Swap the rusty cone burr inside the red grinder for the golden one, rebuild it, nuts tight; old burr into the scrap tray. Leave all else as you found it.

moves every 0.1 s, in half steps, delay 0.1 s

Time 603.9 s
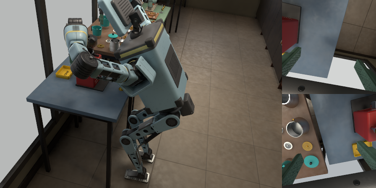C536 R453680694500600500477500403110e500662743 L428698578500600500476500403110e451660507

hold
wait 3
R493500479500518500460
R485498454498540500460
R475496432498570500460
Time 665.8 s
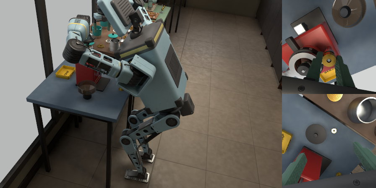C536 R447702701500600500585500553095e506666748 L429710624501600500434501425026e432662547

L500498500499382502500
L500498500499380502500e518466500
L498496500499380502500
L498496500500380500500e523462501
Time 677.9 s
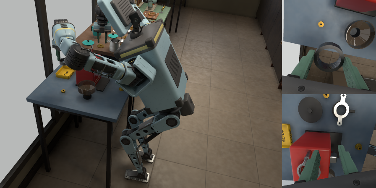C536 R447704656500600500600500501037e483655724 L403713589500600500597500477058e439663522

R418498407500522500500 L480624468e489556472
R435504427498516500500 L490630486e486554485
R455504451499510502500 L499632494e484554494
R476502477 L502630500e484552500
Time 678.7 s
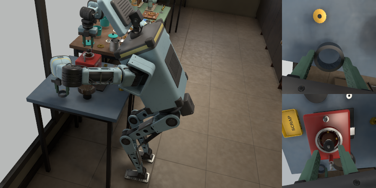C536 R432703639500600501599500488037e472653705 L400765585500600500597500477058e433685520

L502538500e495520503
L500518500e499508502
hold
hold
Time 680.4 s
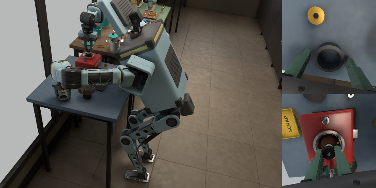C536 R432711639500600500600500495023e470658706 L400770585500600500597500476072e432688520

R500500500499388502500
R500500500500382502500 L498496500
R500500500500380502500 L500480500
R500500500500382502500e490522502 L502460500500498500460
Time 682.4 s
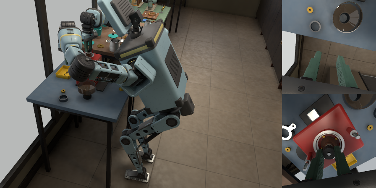C536 R432711639501600500462500408022e460683706 L418702577500600500597500477032e448664508

R498500500500382502500
R498500500499382502500
R498500500499384502500
R498500500500390502500
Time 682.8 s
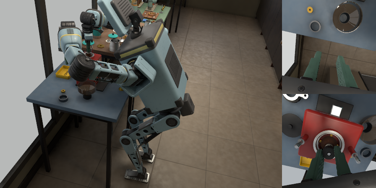C536 R432711639501600500547500412022e459686705 L418702576500600500597500477032e448664508

R498500500500432502500
R498500500500476502500
hold
hold
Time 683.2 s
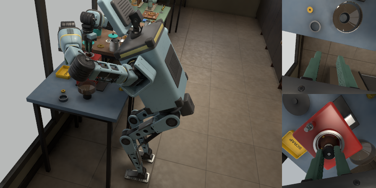C536 R432711639501600500579500439022e459687705 L418702577500600500597500477032e447664508

R498500500500550500511e507476511 Le500500500
R498500500500600500500
R498500500500620500500
R500500500500620500500
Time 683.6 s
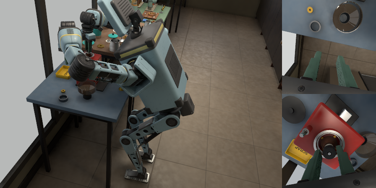C536 R432711639500600500543500410033e460683706 L418702577500600500597500477032e447664508

R502500500500620500500
R502500500498620499500e508478508
R500500500498620499500
R500500500500618498500
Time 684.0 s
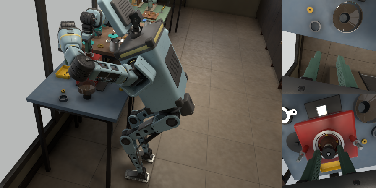C536 R432711639500600500455500411033e461679707 L418702577500600500597500477032e447664508

R500500500500618498500
R500500500500620500500
R500500500500620500500
R500500500500620498500e509476504
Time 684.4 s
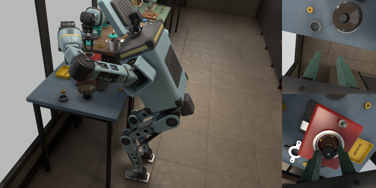C536 R432711639500600500402500479033e462676708 L418702577500600500597500477032e447664508

R500500500500618498500
R500500500500618500500
R502502500500620500500
R500500500500620500500e511474502
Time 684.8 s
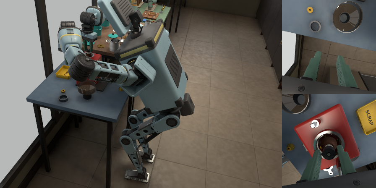C536 R432711639500600500422500563033e464671708 L418702577500600500597500477032e447664508

R500500500500618498500
R500500500500618498500
R500500500500620500500
R500500500500620500500e514470499
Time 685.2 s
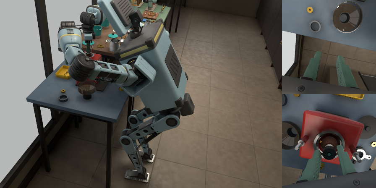C536 R432711639500600500501500600033e466665708 L418702577500600500597500477032e447664508

R502500500500618500500
R500500500500618500500
R500500500500620498500e515468492
R500500500500602498467
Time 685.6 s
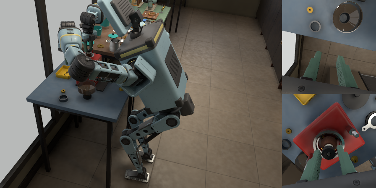C536 R432711639500600500579500562033e469658707 L418702577500600500597500477032e447664508

R500500500500520500500
R500500500500432500500
R500500500500388500500
R500500500500378502500
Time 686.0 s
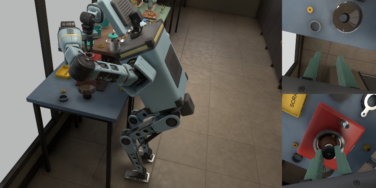C536 R432711639500600500576500565023e468661707 L418702577500600500597500477032e447664508

R500500500500378502500e489526505
R500500500500380500500
R500500500500382500500
R498500500498382500500
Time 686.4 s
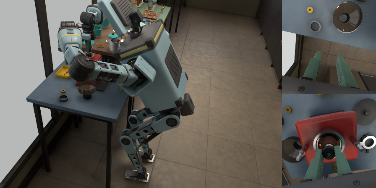C536 R432711639500600501496499600023e466667708 L418702577500600500597500477032e447664508

R498498500499380502500
R498498500500380502500e492520500
R500498498500380502500
R500498498500382502500
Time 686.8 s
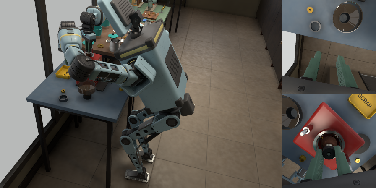C536 R432711639500600500419500559023e463672708 L418702577500600500597500477032e447664508

R500498498500382502500
R500498500499380502500
R500498500499380502500e496514501
R500498500500380502500
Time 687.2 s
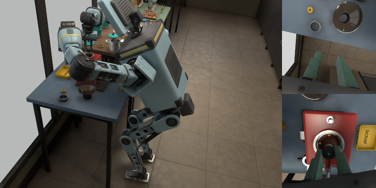C536 R432711639500600500403500474023e462677708 L418702577500600500597500477032e447664508

R500498498500380502500
R500498500500382502500
R500498500499382502500
R500498500499380502500
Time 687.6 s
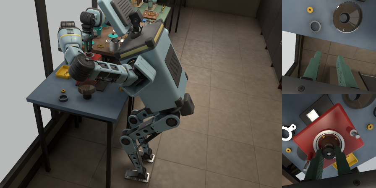C536 R432711639501600500460500408023e460681707 L418702577500600500597500477032e447664508

R500498500500380502500
R500498500500382502500
R500498500500382502500e497508497
R500498500500388502500
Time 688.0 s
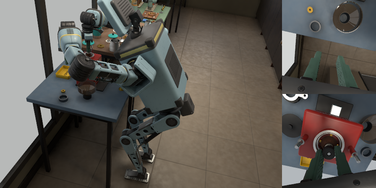C536 R432711639500600500547500411023e459685706 L418702577500600500597500477032e447664508

R500498500500430502500
R498498500500474500500
hold
hold
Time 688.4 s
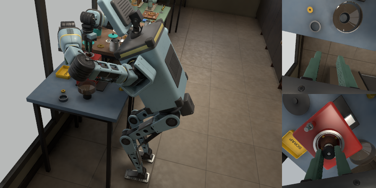C536 R432711639501600500579499439023e459686705 L418702577500600500597500477032e447664508

R500498500500550500510e509478510
R500498500500600500500
R500498500500620500500
R500500500500622500500
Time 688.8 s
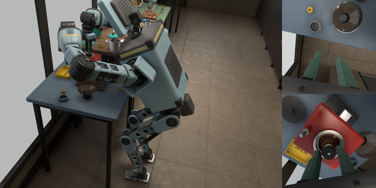C536 R432711639500600500543500410033e460681706 L418702577500600500597500477032e447664508

R500502502500620498500
R500500500498618499500e508478506
R500500500498618499500
R500500500500618498500
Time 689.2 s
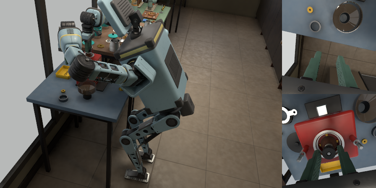C536 R432711639500600500456500410033e462677708 L418702577500600500597500477032e447664508

R500502500500618498500
R500500500500620500500
R500500500500620500500e508474500
R500498500500620500500
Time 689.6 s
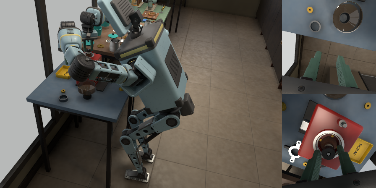C536 R432711639500600500402500479033e463673708 L418702577500600500597500477032e447664508

R500500500500618498500
R500500500500618498500e511474502
R500500500500620500500
R502500500500620500500
